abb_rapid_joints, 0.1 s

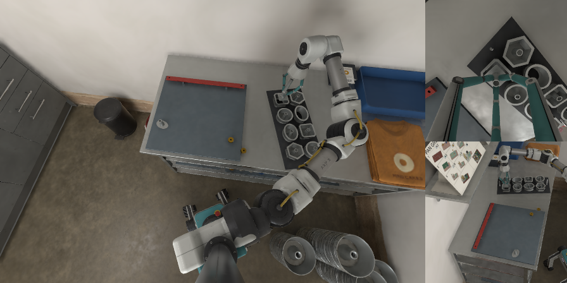R joints 96 77 -76 65 -97 103 -10, 516 -617 90, -1 0 -100, -100 4 1, 13, tips 0 -12 199, 10 7 199, -12 7 199. Torso joints 275. Base. Camera 116 -34 913, 33 -13 -93, -38 -92 -1
MoveAbsJ [96.0,76.9,-75.8,65.4,-96.6,103.1,-10.3], vmax, fine, tool0;
g_MoveTo 13.0;
Set_thumb [0.0,-12.3,198.9];
Set_index [10.5,6.6,199.2];
Set_middle [-12.2,6.9,199.0];
Set_torso [275.1];
Set_base [0.0,0.0,0.0];

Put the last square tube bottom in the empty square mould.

MoveAbsJ [99.3,77.5,-80.5,66.0,-95.2,101.7,-10.0], vmax, fine, tool0;
g_MoveTo 0.2;
Set_thumb [0.0,1.3,193.9];
Set_index [-9.0,-4.8,190.6];
Set_middle [7.3,-4.5,190.4];
Set_torso [273.7];
Set_base [0.1,-0.1,0.0];
